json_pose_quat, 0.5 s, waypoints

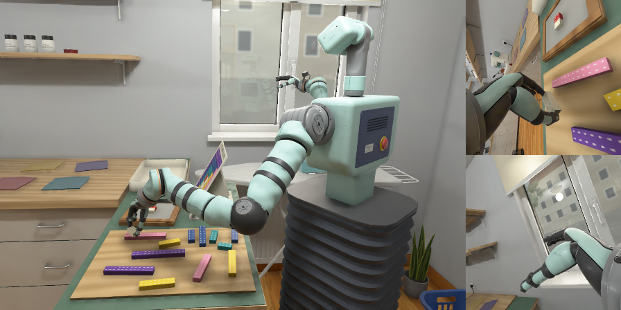R 515 -227 499, 74 64 -19, 66 -65 38, 81, tips 13 -10 103, 18 89 104, 3 90 105. L 346 612 72, -2 36 -93, -100 -4 1, 27, tips 13 -11 104, 13 -62 105, 6 -37 53. Base. Camera -496 944 551, 72 -64 -27, -66 -75 2
{"right": {"position": [0.515, -0.227, 0.499], "rotation": [0.098, -0.657, -0.408, -0.627], "gripper": 0.081, "thumb": [0.013, -0.010, 0.103], "index": [0.018, 0.089, 0.104], "middle": [0.003, 0.090, 0.105]}, "left": {"position": [0.346, 0.612, 0.072], "rotation": [0.122, -0.708, 0.683, 0.134], "gripper": 0.027, "thumb": [0.013, -0.011, 0.104], "index": [0.013, -0.062, 0.105], "middle": [0.006, -0.037, 0.053]}, "base": [0.000, 0.000, 0.000]}

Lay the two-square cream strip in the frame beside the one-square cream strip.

{"right": {"rotation": [0.099, -0.656, -0.408, -0.627]}, "left": {"position": [0.453, 0.539, 0.076], "rotation": [0.146, -0.546, 0.819, 0.101], "gripper": 0.011, "thumb": [0.014, -0.025, 0.102], "index": [0.014, -0.050, 0.102]}}
